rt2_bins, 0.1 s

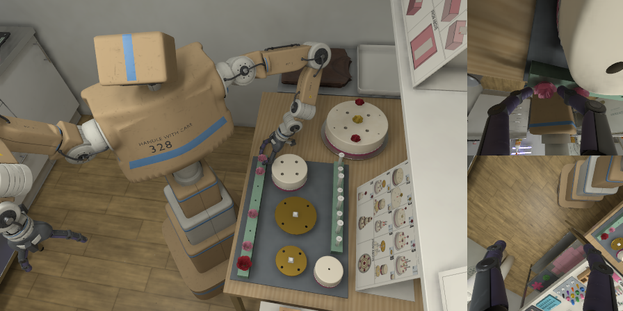R 306 -432 486, 0 0 -100, 0 100 0, 126, tips 0 -74 146, 0 74 147. L 78 318 61, -18 -50 -85, 94 -34 -1, 40, tips 0 28 146, 0 -28 147. Base. Camera 863 -104 1322, -55 20 -81, 48 87 -11

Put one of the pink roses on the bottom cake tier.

0 128 128 128 128 128 128 0 128 128 128 128 128 128 128 128 128 128 128 128 210 128 128 128 128 128 128 128 128 128
